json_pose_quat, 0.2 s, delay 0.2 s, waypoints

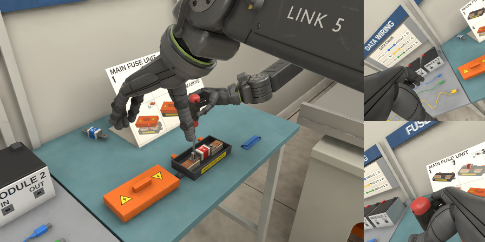R 536 -25 223, 40 83 -40, 91 -41 5, 50, tips 13 8 104, 17 71 105, 3 71 106, -10 71 103, -23 73 92. L 398 376 425, 0 0 -100, -100 0 0, 81, tips 13 10 103, 18 -89 104, 3 -90 105, -11 -90 102, -24 -88 86. Base. Camera 201 678 648, 40 -76 -51, -89 -46 -1
{"right": {"position": [0.536, -0.025, 0.223], "rotation": [0.278, -0.696, -0.466, -0.471], "gripper": 0.050, "thumb": [0.013, 0.008, 0.104], "index": [0.017, 0.071, 0.105], "middle": [0.003, 0.071, 0.106], "ring": [-0.010, 0.071, 0.103], "little": [-0.023, 0.073, 0.092]}, "left": {"position": [0.398, 0.376, 0.425], "rotation": [0.001, 0.707, -0.707, 0.000], "gripper": 0.081, "thumb": [0.013, 0.010, 0.103], "index": [0.018, -0.089, 0.104], "middle": [0.003, -0.090, 0.105], "ring": [-0.011, -0.090, 0.102], "little": [-0.024, -0.088, 0.086]}, "base": [0.000, 0.000, 0.000]}

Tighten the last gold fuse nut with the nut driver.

{"right": {"position": [0.537, -0.028, 0.225], "rotation": [0.289, -0.675, -0.585, -0.345], "gripper": 0.051, "thumb": [0.013, 0.008, 0.105]}, "left": {"position": [0.399, 0.377, 0.425]}}
